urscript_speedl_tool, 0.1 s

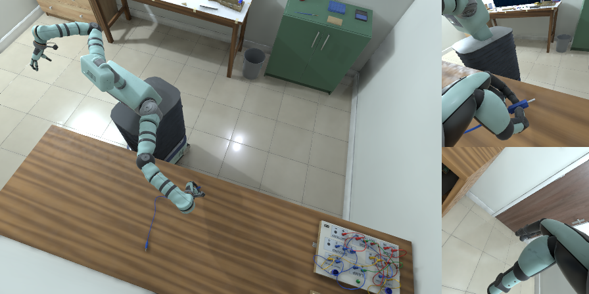R -1011 1197 1153, -11 99 10, -58 1 -81, 81, tips 13 -10 103, 18 89 104, 3 90 105. L -30 1300 420, 52 83 20, 50 -11 -86, 2, tips 15 -27 90, 16 -45 92, 5 -38 52. Base. Camera 1384, 6 89 46, 100 -7 0

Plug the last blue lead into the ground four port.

speedl(in_tool([0.000, 0.000, 0.000, 0.00, 0.00, 0.00]), a=5) # right
rq_move(0) # right
set_thumb([0.000, 0.000, 0.000]) # right
set_index([0.000, 0.000, 0.000]) # right
set_middle([0.000, 0.000, 0.000]) # right
speedl(in_tool([0.035, 0.124, -0.094, -0.33, -0.18, -0.86]), a=5) # left
rq_move(255) # left
set_thumb([0.005, -0.019, -0.011]) # left
set_index([0.005, 0.020, -0.016]) # left
set_middle([0.000, 0.000, 0.000]) # left
set_base([0.000, 0.000, 0.00])
